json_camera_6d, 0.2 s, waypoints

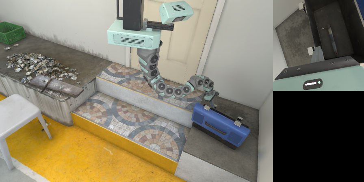R 669 134 1667, 38 78 50, -66 60 -45, 0. Base. Camera 1734, 4 -76 -64
{"arm": {"position": [0.669, 0.134, 1.667], "rotation": [0.654, 0.153, -0.741, -0.655, 0.604, -0.453], "gripper": 0.000}, "base": [0.000, 0.000, 0.000]}

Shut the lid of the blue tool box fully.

{"arm": {"position": [0.673, 0.133, 1.673], "rotation": [0.654, 0.154, -0.741, -0.656, 0.604, -0.453], "gripper": 0.000}, "base": [0.000, 0.000, 0.000]}
